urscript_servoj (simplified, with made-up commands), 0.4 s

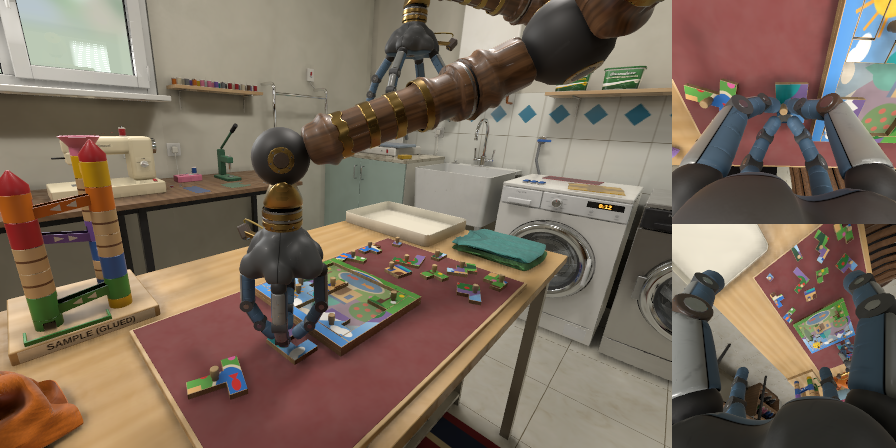R joints 68 87 -83 110 90 -98 -48, 600 -399 440, 0 0 -100, 0 100 0, 195, tips 0 -110 179, 109 0 179, 0 109 179, -109 0 179. L joints -65 68 116 97 -63 -70 82, 578 111 55, 0 -1 -100, 57 -82 1, 22, tips 0 21 179, 21 0 179, 0 -21 179, -21 0 179. Torso joints 480. Camera 261 460 388, 51 -80 -30, -84 -54 3
right: servoj([1.1846, 1.5170, -1.4481, 1.9266, 1.5657, -1.7138, -0.8320])
right: rq_move(0)
right: set_thumb([0.000, -0.110, 0.179])
right: set_index([0.109, 0.000, 0.179])
right: set_middle([0.000, 0.109, 0.179])
right: set_ring([-0.109, 0.000, 0.179])
left: servoj([-1.1318, 1.1893, 2.0286, 1.6946, -1.1044, -1.2153, 1.4335])
left: rq_move(226)
left: set_thumb([0.000, 0.021, 0.179])
left: set_index([0.021, 0.000, 0.179])
left: set_middle([0.000, -0.021, 0.179])
left: set_ring([-0.021, 0.000, 0.179])
set_torso([0.480])

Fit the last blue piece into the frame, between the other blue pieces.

left: servoj([-1.1291, 1.1728, 2.0376, 1.6704, -1.0937, -1.1994, 1.4442])
left: rq_move(227)
